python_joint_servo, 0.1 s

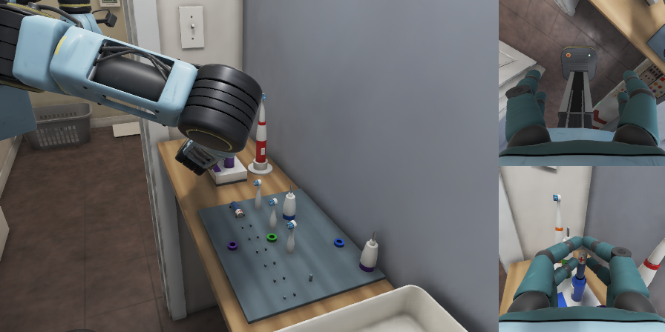R joints 64 70 -110 115 105 45 46, 526 -201 148, 90 44 0, 43 -89 13, 0, tips 19 -6 131, 19 7 131, -19 13 131, -19 -13 131. L joints 101 11 -79 115 -74 97 16, 283 -35 278, 0 0 -100, 0 -100 0, 112, tips 19 66 131, 19 -66 131, -19 -66 131, -19 66 131. Torso joints 766. Base. Camera -175 -763 494, 73 48 -48, 56 -83 2
right.servo_j([1.121, 1.223, -1.927, 2.008, 1.826, 0.790, 0.808])
right.gripper.move(0.000)
right.move_thumb(0.019, -0.006, 0.131)
right.move_index(0.019, 0.007, 0.131)
right.move_middle(-0.019, 0.013, 0.131)
right.move_ring(-0.019, -0.013, 0.131)
left.servo_j([1.765, 0.196, -1.372, 2.012, -1.295, 1.700, 0.282])
left.gripper.move(0.112)
left.move_thumb(0.019, 0.066, 0.131)
left.move_index(0.019, -0.066, 0.131)
left.move_middle(-0.019, -0.066, 0.131)
left.move_ring(-0.019, 0.066, 0.131)
torso.move(0.766)
base.move(0.000, 0.000, 0.000)

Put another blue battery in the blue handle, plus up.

right.servo_j([1.107, 1.205, -1.930, 1.983, 1.806, 0.809, 0.828])
right.move_thumb(0.019, -0.004, 0.130)
right.move_index(0.019, 0.004, 0.129)
right.move_middle(-0.019, 0.007, 0.129)
right.move_ring(-0.019, -0.007, 0.129)
